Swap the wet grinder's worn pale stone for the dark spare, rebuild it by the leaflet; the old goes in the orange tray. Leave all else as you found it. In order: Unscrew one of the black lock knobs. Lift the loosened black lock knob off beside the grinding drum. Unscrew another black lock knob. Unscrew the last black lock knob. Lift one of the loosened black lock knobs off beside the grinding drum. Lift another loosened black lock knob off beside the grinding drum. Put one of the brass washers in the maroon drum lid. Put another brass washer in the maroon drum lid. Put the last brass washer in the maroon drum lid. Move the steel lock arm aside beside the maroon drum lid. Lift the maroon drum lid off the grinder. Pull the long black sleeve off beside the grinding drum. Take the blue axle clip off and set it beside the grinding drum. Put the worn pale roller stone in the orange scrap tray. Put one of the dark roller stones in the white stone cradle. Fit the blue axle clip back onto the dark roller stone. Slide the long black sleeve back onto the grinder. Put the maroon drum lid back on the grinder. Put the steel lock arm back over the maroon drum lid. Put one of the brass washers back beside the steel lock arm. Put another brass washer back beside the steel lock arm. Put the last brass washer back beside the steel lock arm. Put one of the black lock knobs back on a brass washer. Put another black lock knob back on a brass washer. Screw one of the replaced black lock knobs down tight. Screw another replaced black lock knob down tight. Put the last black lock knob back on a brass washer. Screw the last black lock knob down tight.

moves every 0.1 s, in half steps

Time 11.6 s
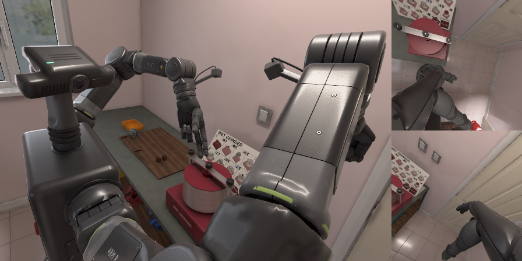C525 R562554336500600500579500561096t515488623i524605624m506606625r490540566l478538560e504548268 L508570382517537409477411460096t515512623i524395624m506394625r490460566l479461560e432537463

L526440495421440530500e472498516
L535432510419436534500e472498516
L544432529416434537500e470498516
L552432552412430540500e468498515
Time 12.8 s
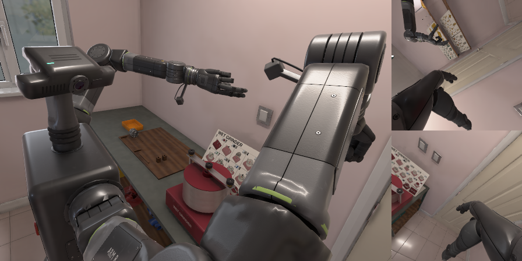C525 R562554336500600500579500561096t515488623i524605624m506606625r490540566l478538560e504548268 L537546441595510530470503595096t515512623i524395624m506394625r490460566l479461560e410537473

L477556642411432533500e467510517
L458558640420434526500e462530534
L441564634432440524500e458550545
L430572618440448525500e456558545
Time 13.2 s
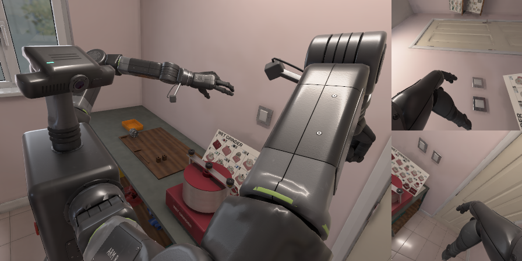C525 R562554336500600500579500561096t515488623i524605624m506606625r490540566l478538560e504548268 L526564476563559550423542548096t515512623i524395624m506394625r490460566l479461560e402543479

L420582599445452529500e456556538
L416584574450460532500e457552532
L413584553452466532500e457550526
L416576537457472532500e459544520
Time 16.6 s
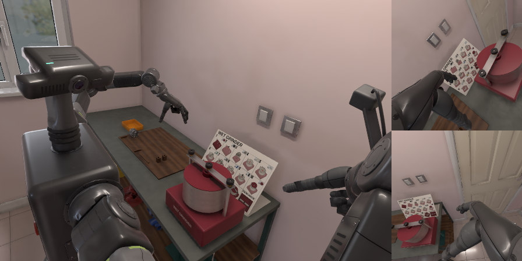C525 R560563331465568564593522528096t515488623i524605624m506606625r490540566l478538560e515585261 L480602490500600500401500484096t515512623i524395624m506394625r490460566l479461560e379568490

R497520559523504540500e551558540 Le498498499
R499522577518500540500e560554555
R499524603511494541500e567546573
R496532621502490538500e567532584
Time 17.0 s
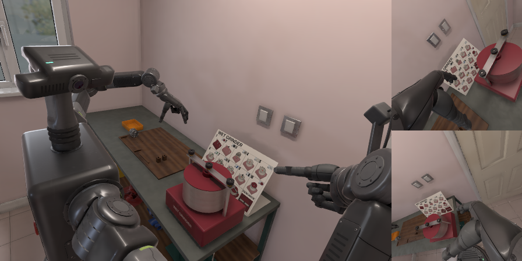C525 R560568348447546572583545532096t515488623i524605624m506606625r490540566l478538560e527596272 L480602490500600500401500484096t515512623i524395624m506394625r490460566l479461560e379568490

R488534634493488532500e562520590
R479536636488486525500e555504592
R465536637482484518500e549492596
R454534634478484512500e542480597
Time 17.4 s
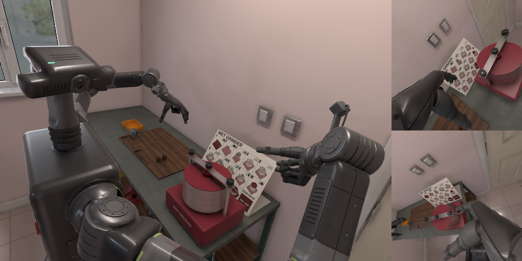C525 R555576377431539561568564536096t515488623i524605624m506606625r490540566l478538560e540598293 L480603490500600500401500484096t515512623i524395624m506394625r490460566l479461560e379568490

R445532629473486508500e533470594
R437532623471488503500e527460598
R432532613469490496500e519456596 Le500500500
R430532603468494489500e510450593
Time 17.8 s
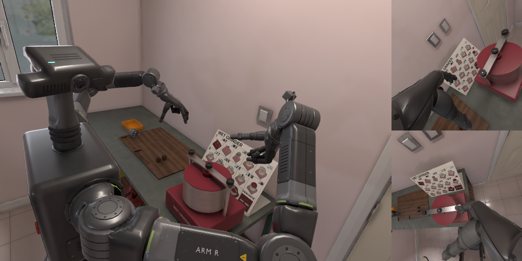C525 R542584404425549544563573527096t515488623i524605624m506606625r490540566l478538560e546589315 L480603490500600500401500484096t515512623i524395624m506394625r490460566l479461560e379568490

R431532589467496484500e500438589
R433532579467496480500e492434588
R441534565469500476500e484436580
R450530553473502472500e478432575
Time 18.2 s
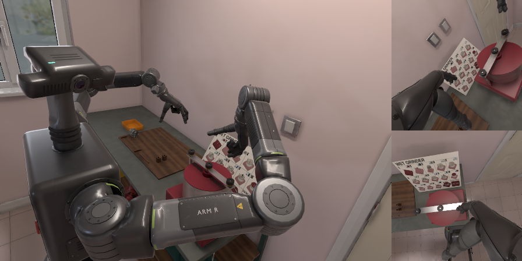C525 R529591420431566529571569513096t515488623i524605624m506606625r490540566l478538560e544575334 L480603490500600500401500484096t515512623i524395624m506394625r490460566l479461560e379568490

R461532542474504470500e473436567
R471528534474508468500e466434562
R479524524477508467500e462438556
R489520517479508466500e461444549
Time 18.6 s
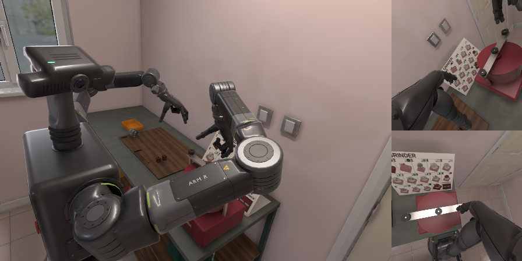C525 R522600430452587514587549495096t515488623i524605624m506606625r490540566l478538560e537561348 L480603490500600500401500484096t515512623i524395624m506394625r490460566l479461560e379568490

R497516512482510465500e460448544
R503510508485510468500e460454540
R507506505489508469500e460458533
R510502502491508470500e461462527
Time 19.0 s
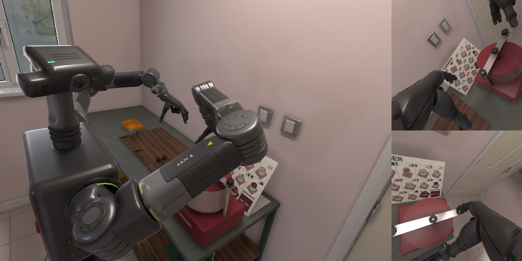C525 R523603432473596506595527485096t515488623i524605624m506606625r490540566l478538560e528551356 L480603490500600500401500484096t515512623i524395624m506394625r490460566l479461560e379568490

R512498498492508473500e464466524
R512496498494508478500e470474520
R510494497497506481500e473478517
R510494496496504483500e478484512
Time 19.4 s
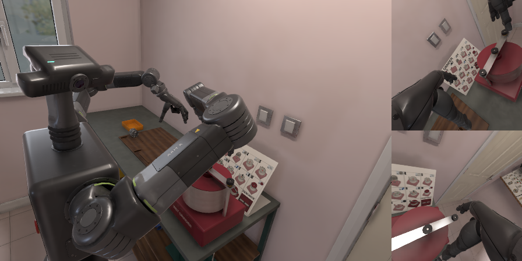C525 R526603433494600501597506478096t515488623i524605624m506606625r490540566l478538560e521545360 L480603490500600500401500484096t515512623i524395624m506394625r490460566l479461560e379568490

R508494497496504488500e483488510
R503496497
hold
hold
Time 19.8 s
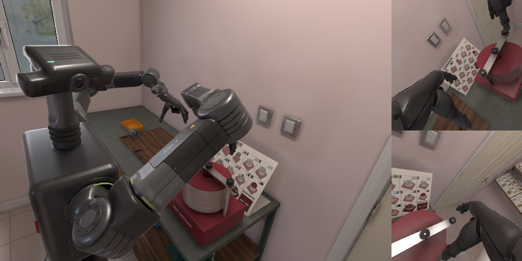C525 R528603433500600500597500476096t515488623i524605624m506606625r490540566l478538560e519543362 L480603490500600500401500484096t515512623i524395624m506394625r490460566l479461560e379568490

R500498496
hold
R500498496501500498500
hold
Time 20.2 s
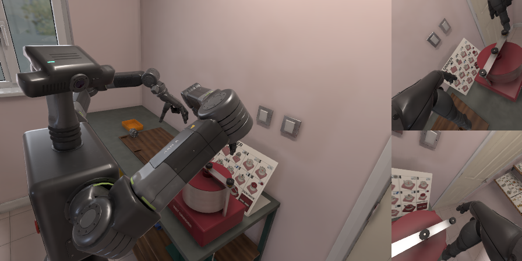C525 R528603432500600500597500476096t515488623i524605624m506606625r490540566l478538560e519543362 L480603490500600500401500484096t515512623i524395624m506394625r490460566l479461560e379568490

R497502501500506500500t500504501i500493501m500496500 L500506496t500496501i500507501m500504500
R495516511500522500500t500509501i500488501m500491500 L500528496t500491501i500512501m500509500
R493530523500540500500t500511501i500486501m500488500 L500550496t500489501i500514501m500512500
R488542534500554500500t500513500i500488500m500488500e477552577 L500560496t500487500i500512500m500512500
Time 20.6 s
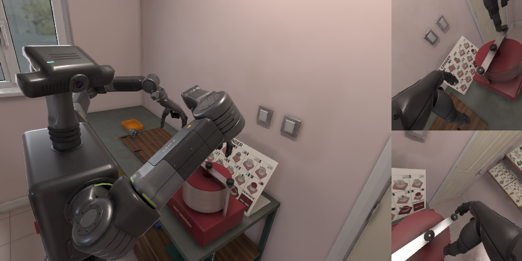C525 R527607436500600500590500456081t515498624i524592626m506596625r490540566l478538560e517546369 L480610490500600500401500484081t515502624i524408626m506404625r490460566l479461560e378570491

R489550539501562498500t500512500i500489500m500488500e483582584 L499552497t500488500i500511500m500512500
R489554539501566498500t500513500i500489500m500488500e479594582 L500528496t500487500i500511500m500512500
R490552530502560501500t500514500i500489500m500488500e467574571 Lt500486500i500511500m500512500
R492546514502534501500t500512500i500495500m500488500e478548543 Lt500488500i500505500m500512500
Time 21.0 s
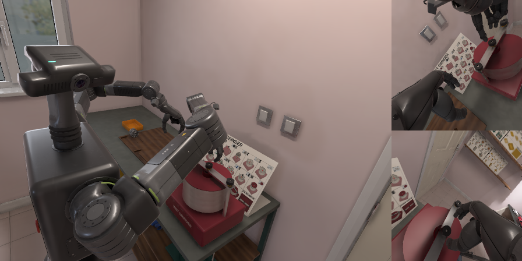C525 R524619445500600500561500421051t515514624i524578626m506581625r490540566l478538560e512563386 L480616490500600500401500484051t515486624i524422626m506419625r490460566l479461560e378573491

R495538502501512498500t500504500i500495500m500495500e495536517 Lt500497500i500505500m500505500
R499518497t500502500m500495500e500518506 Lt500498500m500505500
Rm500499500l501501499 Lm500501500
Rt500511499i499494499m500494499r500500498l501501498 Lt500489499i499506499m500506499r500500498l500499498
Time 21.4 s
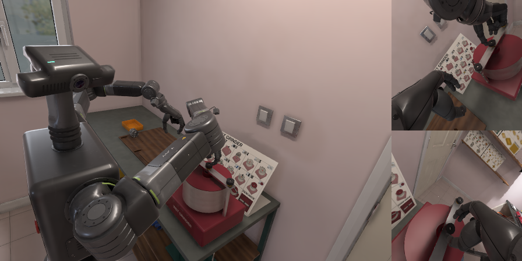C525 R524623445501600500560500420044t515517624i524575626m506576625r490540566l478539560e511568388 L480616490500600500401500484044t515483624i524425626m506424625r490460566l479461560e378573491

Rt500502500i500499500m500499500r501500500l501500500 Lt500498500i500501500m501501500r501500500l500499500
Rr500500501 Lr500500501
Rr500500501l500500501 Lr500500501l500500501
Lm500499500
Ri500501500 Li500499500
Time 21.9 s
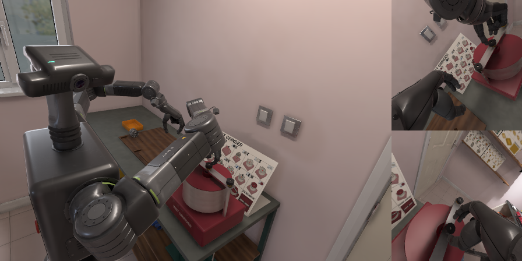C525 R524623445501600500560500420040t515519624i524574626m506574625r490540566l479539560e511568388 L480616490500600500401500484040t515481624i524426626m507426625r490460566l479461560e378573491

R500498496
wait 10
R500496494 L498496495
R499496493 L499494493
hold
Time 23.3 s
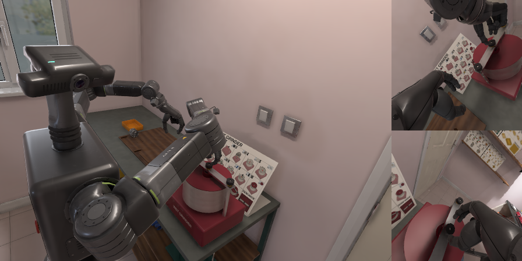C525 R524623445501600500560500420041t515519624i524575626m506575625r490540566l479539560e512567387 L480616489500600500401500484041t515481624i524425626m507425625r490460566l478461560e378573491

hold
R499500497
R499516497501500503500
R498534499e507530505
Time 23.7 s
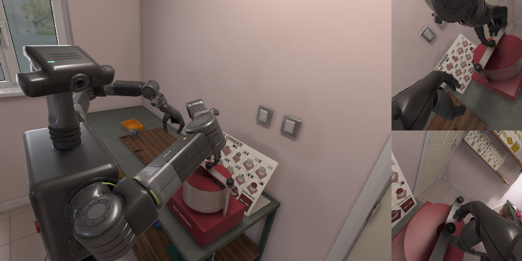C525 R524626445500600500560500420041t515519624i524575626m506575625r490540566l479539560e512568387 L479616489500600500401500484041t515481624i524425626m507425625r490460566l478461560e378573491

R499536497e508534506
R497526497e505526504
R498512495
hold
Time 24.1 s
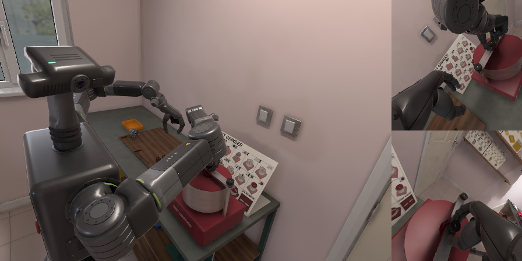C525 R523631445500600500560500420041t515519624i524575626m506575625r490540566l479539560e514574388 L480616489500600500401500484041t515481624i524425626m507425625r490460566l478461560e378573491

R499498497
Rt500503500i500496500m500497500
Rt500505500i500494500m500495500
Rt500505500
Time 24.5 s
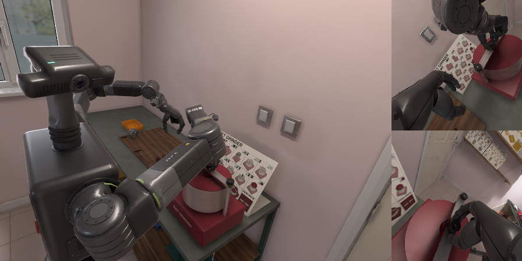C525 R523631445500600500560501420033t515522624i524571626m506571625r490540566l479539560e514574388 L480616489500600500401500484041t515481624i524425626m507425625r490460566l478461560e378573491

R500498496t500504500i500494500m500495500
Rt500504500i500499500m500495500
Rt500504500m500495500
Rt500504500m500499500
Rt500503499i500496499m500498499
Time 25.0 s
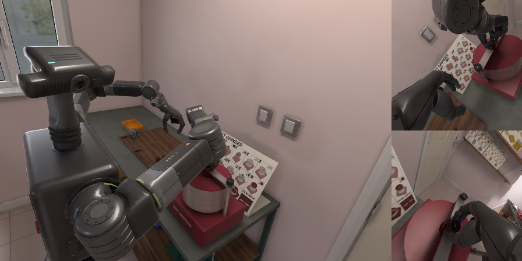C525 R523631445500600500560501420027t515526625i524569626m506567626r490540566l479539560e514574388 L480616489500600500401500484041t515481624i524425626m507425625r490460566l478461560e378573491

Rt501511497i499491498m500493497r500500498l500500498
Rt501519494i498487497m500488496r500500497
Rt502521493m500488495l501500497
Rt502521493i498487496m500488495r500500497
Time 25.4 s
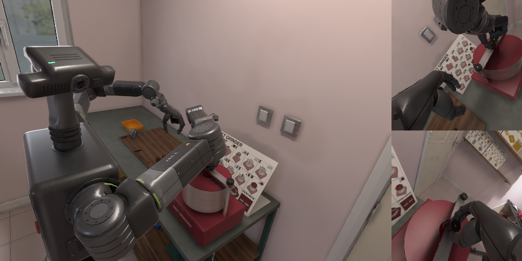C525 R523631445500600500560500420024t515528624i524567625m506566625r490540564l478539558e514574388 L480616489500600500401500484041t515481624i524425626m507425625r490460566l478461560e378573491

Rr500500497l501501497
hold
Rr500500497l500500498
Rr500500497l500500498
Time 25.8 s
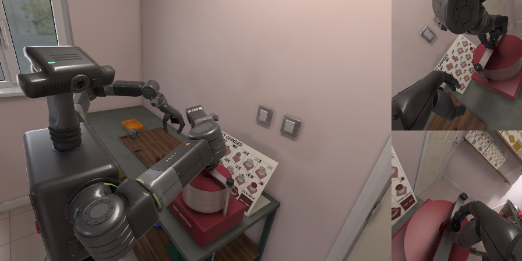C525 R523631445500600500560500420024t515528624i524567625m507566625r490540561l479540555e514574388 L480616489500600500401500484041t515481624i524425626m507425625r490460566l478461560e378573491

R499498497500478500500e512504492
R499498497500434500500r500501497l500501498e539506468
R501496498502402501500
R501496498502392501500e551472439
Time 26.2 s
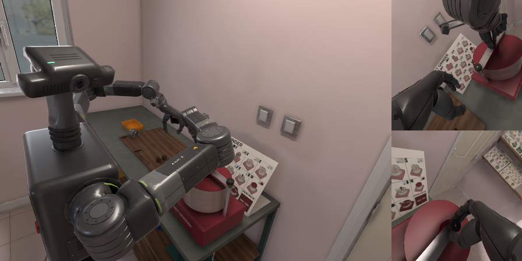C525 R523631445499600500587501451023t516528624i524567625m507566625r490541557l479541552e521573381 L480616489500600500401500484041t515481624i524425626m507425625r490460566l478461560e378573491

R500498500500388500500i499487497m499489496r500501499l500501499
R500498500500388500500
R497498501502390501500
R497498501502388501500r499501499
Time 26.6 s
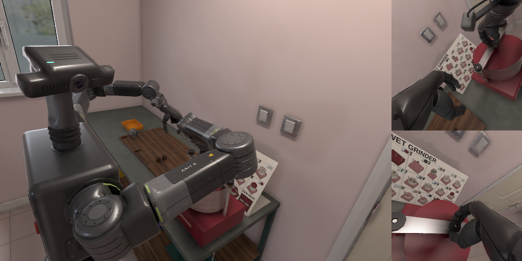C525 R524631444500600499598501522023t515528624i524567626m506566625r490541557l478541551e532570365 L480616489500600500401500484041t515481624i524425626m507425625r490460566l478461560e378573491

R496498500502390501500
R496498500502392501500e540522419
R496498500502398501500t504521493r500501499
R494498500504408502500
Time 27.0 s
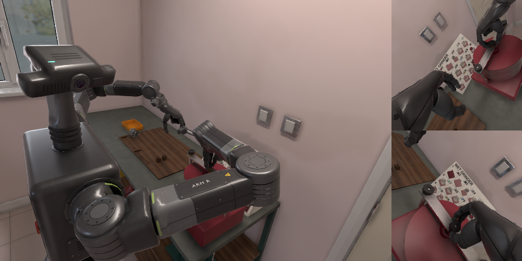C525 R524631445500600499542501591023t514528624i524566625m506566625r490542556l478542551e541575348 L480616489500600500401500484041t515481624i524425626m507425625r490460566l478461560e378572491

R494498500501418503500
R494498500501420503500
R494498500502420501500
R492498499502420501500e499532517
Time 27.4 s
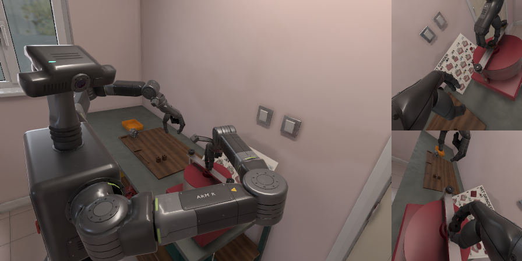C525 R524631445500600500483500599023t515527624i524566625m506565625r490543556l478542551e543583344 L480616489500600500401500484041t515481624i524425626m507425625r490460566l478461560e377573491

R492498499499416502500t504523493i498489497m500491497e493532532
R492498499499412502500e486538550
R493498497499406502500e478532569
R493498497499398502500e464520593
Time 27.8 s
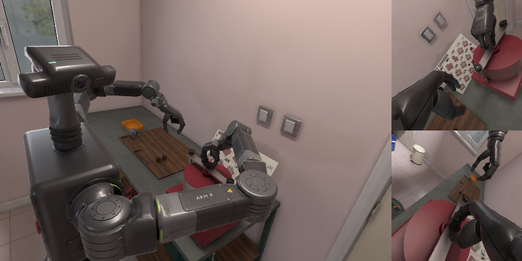C525 R524631445500600501426500567023t516527624i523566626m505564625r490543556l478542551e541589354 L480616489500600500401500484041t515481624i524425626m507425625r490460566l478461560e377573491

R493498497498390499500e446510610
R493498495498388499500e430494618
R493498495497408501500t500514496i499493498m500495498
R494498493497448501500t499502500i500499500m500499500
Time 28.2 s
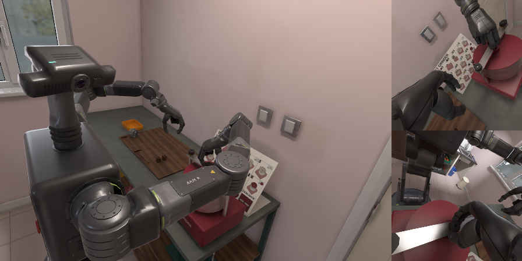C525 R524631446500600501400500497023t518527624i524566626m505564625r490543556l478542551e528589376 L479616490500600500401500484041t515481624i524425626m507425625r490460566l478461560e377573491

R494498493497482501500t499499500i500501500m500501500
R497498492t499500500i500502500m500503500
R499498493498516499500t499500499i500503500m500504500
R498500495498560499500t499499499i500503500m500504500
